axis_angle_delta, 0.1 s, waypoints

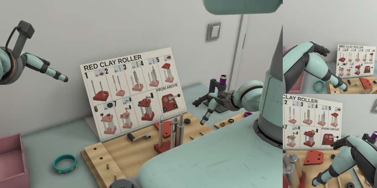R 431 -300 148, 36 51 -79, 87 -48 9, 81, tips 13 -12 102, 18 91 103, 3 92 104. L 450 146 394, 14 -81 -57, -99 -17 0, 81, tips 13 10 103, 18 -89 104, 3 -90 105. Base. Camera -91 240 614, 76 -45 -48, -51 -86 0

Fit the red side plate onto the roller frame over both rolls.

right position: 1.0 -1.2 -0.1; rotation: -0.27 0.18 0.95 13.4; thumb: 0.0 -0.1 0.0; index: 0.0 0.1 -0.1; middle: 0.0 0.1 0.0
left position: 0.0 0.0 0.0; thumb: 0.0 0.0 0.0; index: 0.0 0.0 0.0; middle: 0.0 0.0 0.0
base: 0.0 0.0 0.0
